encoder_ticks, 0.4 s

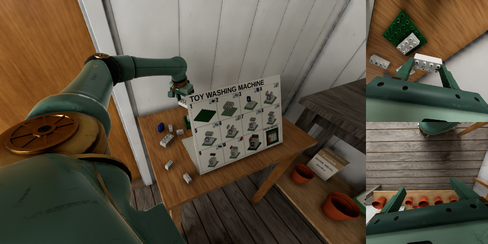R joints 103 55 -85 122 -125 117 -152, 431 -227 965, 0 0 -100, 0 100 0, 110. L joints 94 74 -97 70 110 -72 32, 533 599 848, 26 7 -96, -26 97 0, 62. Torso joints 255. Base. Head 55 42. Camera 150 68 1297, 43 61 -67, 82 -57 0
3225,2673,1086,3435,631,3384,317,110,3121,2892,940,2844,3294,1232,2409,62,255,0,0,2048,2673,2525

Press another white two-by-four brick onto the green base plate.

3224,2673,1086,3435,631,3384,317,110,3086,2889,1000,2833,3399,1194,2010,53,255,0,0,2048,2672,2525
